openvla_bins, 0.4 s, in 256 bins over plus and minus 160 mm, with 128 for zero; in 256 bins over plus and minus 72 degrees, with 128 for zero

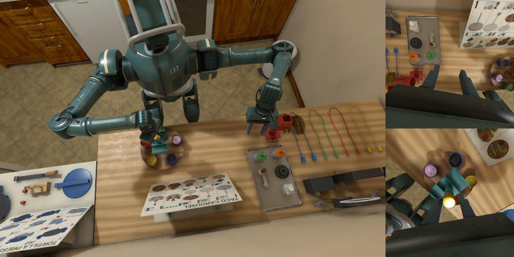R -181 42 938, 2 36 93, -36 87 -33, 41. L 265 13 824, -1 65 76, -100 -8 6, 48. Base. Camera 1920, -2 -36 -93

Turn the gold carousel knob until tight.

128 128 128 126 98 50 94 128 128 128 128 128 128 111 128 128 128
